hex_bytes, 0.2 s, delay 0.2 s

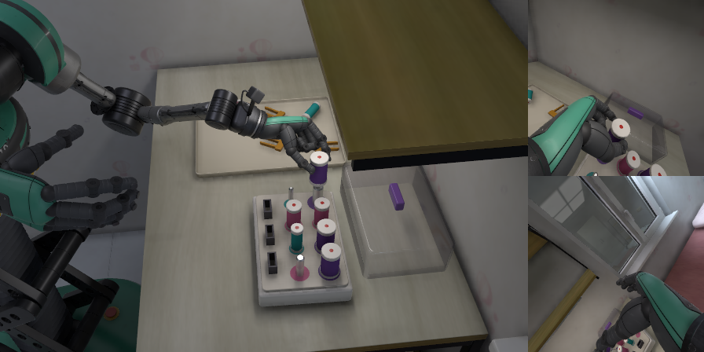R -207 440 465, 72 16 67, 67 10 -74, 96, tips 15 -12 123, 21 106 124, 4 106 125, -13 107 122, -28 104 102. L 90 769 796, 57 58 -58, -71 -1 -70, 21, tips 15 -21 124, 15 -69 125, 6 -46 63, -10 -42 56, -22 -42 51. Base. Camera 946, -2 71 70, 100 3 0

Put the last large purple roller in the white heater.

8008008008008008000008008008008008008008008008008008008008008008007D87F381D800800800F04800800800800800800800800800800800800800800800800800800
